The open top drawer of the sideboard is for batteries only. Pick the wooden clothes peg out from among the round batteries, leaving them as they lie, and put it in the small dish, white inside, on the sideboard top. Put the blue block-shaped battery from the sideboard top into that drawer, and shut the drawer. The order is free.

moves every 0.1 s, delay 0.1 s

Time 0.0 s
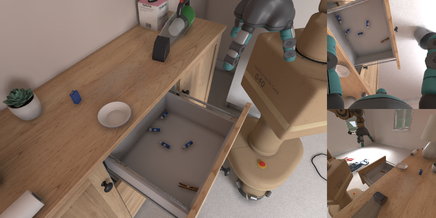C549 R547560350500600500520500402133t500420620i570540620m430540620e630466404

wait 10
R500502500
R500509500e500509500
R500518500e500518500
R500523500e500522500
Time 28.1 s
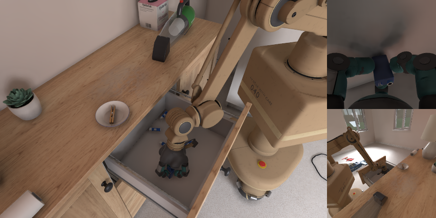C549 R503674329488593466511467406026t500477609i522513609m480512609e558545371

Rt500489501m491505501
Rt500493501i505503501
R501495501
R501485503
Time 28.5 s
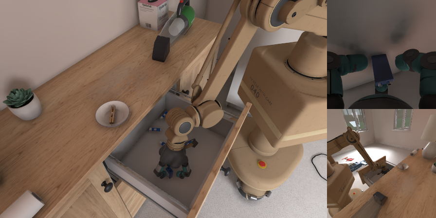C549 R503674329488593466511467406045t500467609i529517609m472516609e558545371

R501476504501500501500
R502472504
R505466502502501502500
R507458500505502505500
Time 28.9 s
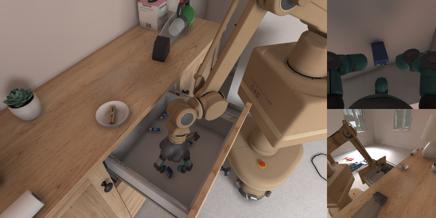C549 R504664331487594468511469406046t500466609i529517610m471517610e561536373

R508452499508503507500
R509450498509503508500
R511449496510503508500
R514449494510504509500
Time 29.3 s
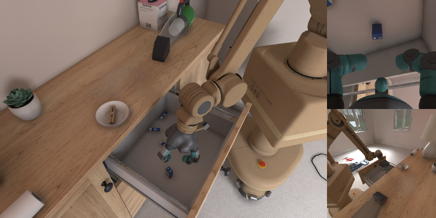C549 R507642330476595480510482402046t500466609i529517610m471517610e573518373

R518453492511504510500
R524457489512504511500
R530466485513504512500
R537478481513505512500
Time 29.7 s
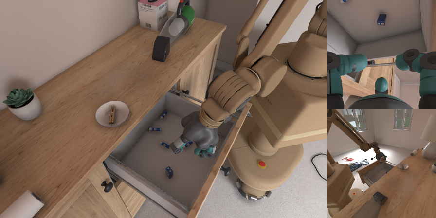C549 R516622326462593499505501400046t500466609i529517610m471517610e590503372

R541491478513505512500
R544503476512504512500
R543514477512503512500
R538522479512504512500
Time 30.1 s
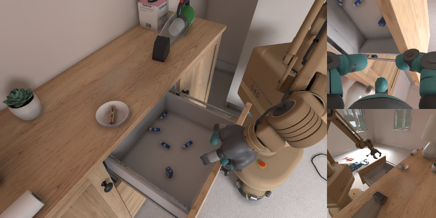C549 R534620315447583519497521402046t500466609i529517610m471517610e602502363

R531528482512504512500
R523533486512504512500
R515537491511505513500
R508540495510505513500
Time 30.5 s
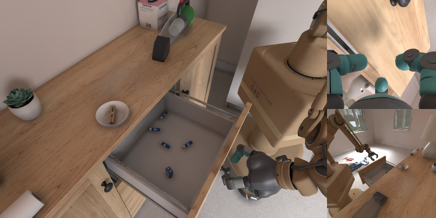C549 R546633308435566537485537408046t500466609i529517610m471517610e606517344

R500537500509503511500
R492530505506502508500
R489520507503502504500
R489510507
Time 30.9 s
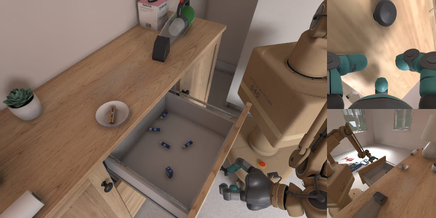C549 R545648309428551547475544414046t500466609i529517610m471517610e604538331

R492504505
R494501504
R494500504
R494499504
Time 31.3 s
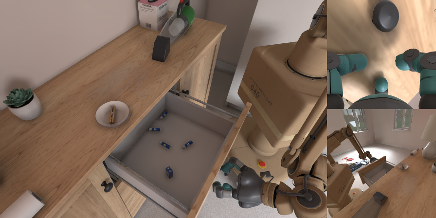C549 R542650311428551548475545414046t500466609i529517610m471517610e601542331

R494499504
R492499505
R491499506
Rt500498502
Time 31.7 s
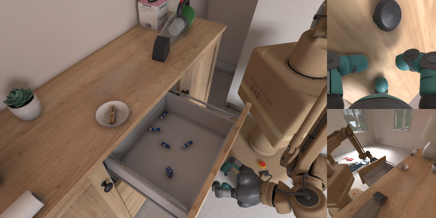C549 R541649311428550547475545414045t500468608i529517610m472516608e601542331

Rm499501502
hold
Rt500497503
R494500504
R493500505m498501502
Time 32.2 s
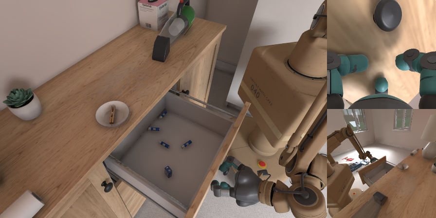C549 R540649312427550547476545414044t500468608i529517610m472516609e600542331

R491500507t500496503
R489500508m498501502
R488500508
R487500509t500495504m498501502
